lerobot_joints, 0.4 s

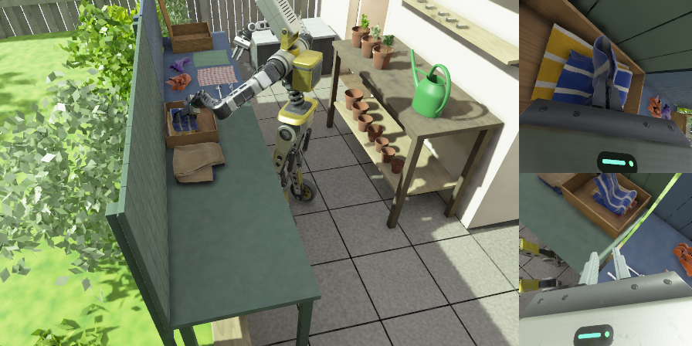R joints 95 58 -93 106 119 -51 -57, 469 -121 1106, 17 69 -70, 97 0 24, 25. L joints 50 59 -71 99 21 -50 118, 571 333 929, 75 12 -65, 58 -59 56, 3. Torso joints 483. Base. Camera -765 1752 2112, 38 -65 -66, -88 -48 -3
{"right_j1.pos": 95.1, "right_j2.pos": 58.1, "right_j3.pos": -93.4, "right_j4.pos": 105.8, "right_j5.pos": 118.7, "right_j6.pos": -51.1, "right_j7.pos": -57.4, "right_grip.pos": 23, "left_j1.pos": 50.4, "left_j2.pos": 59.0, "left_j3.pos": -70.9, "left_j4.pos": 98.6, "left_j5.pos": 21.2, "left_j6.pos": -50.4, "left_j7.pos": 117.6, "left_grip.pos": 3, "t1.pos": 482.7, "forward.pos": 0.0, "left.pos": 0.0, "turn_left.pos": 0.0}

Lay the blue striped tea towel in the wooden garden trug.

{"right_j1.pos": 95.1, "right_j2.pos": 58.1, "right_j3.pos": -93.4, "right_j4.pos": 105.8, "right_j5.pos": 118.7, "right_j6.pos": -51.1, "right_j7.pos": -57.4, "right_grip.pos": 23, "left_j1.pos": 48.7, "left_j2.pos": 59.6, "left_j3.pos": -70.7, "left_j4.pos": 98.1, "left_j5.pos": 19.5, "left_j6.pos": -48.3, "left_j7.pos": 119.0, "left_grip.pos": 4, "t1.pos": 482.7, "forward.pos": -0.1, "left.pos": 0.0, "turn_left.pos": 0.0}
